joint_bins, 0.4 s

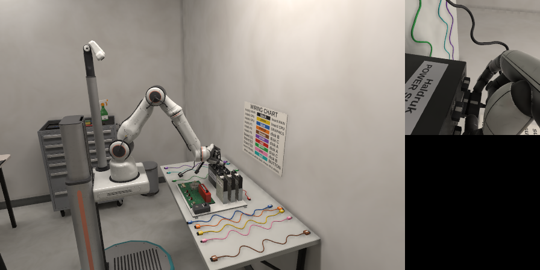R joints 17 30 121 86 68 127, 685 27 148, 84 8 -53, -3 99 11, 28, tips 18 34 154, 24 101 157, 9 64 89, -14 61 80, -31 59 72. Torso joints 535. Base. Camera 36 -1400 814, 33 90 -29, 94 -34 -1

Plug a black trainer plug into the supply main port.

132 137 126 126 142 125 23 128 128 128 128 128 128 128 128 128 128 128 128 128 128 128 128 128 128 128
